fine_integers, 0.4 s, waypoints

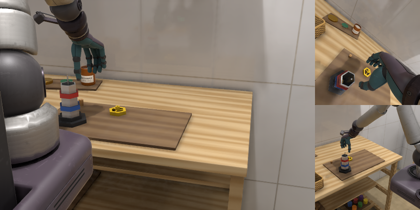R 601 107 159, 0 1 -100, 100 -7 0, 68, tips 16 6 124, 21 89 125, 4 89 126, -13 90 121, -28 91 108. Camera -423 -339 469, 91 20 -35, 21 -98 1
60087,10670,15889,-22960,-21354,-65,6768,1563,616,12422,2091,8872,12512,377,8897,12551,-1259,8970,12133,-2792,9137,10850

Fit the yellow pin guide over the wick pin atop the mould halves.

66135,3074,7880,-23764,-20496,-48,6924,1477,419,12421,2100,8866,12518,381,8887,12557,-1255,8983,12167,-2803,9118,10834
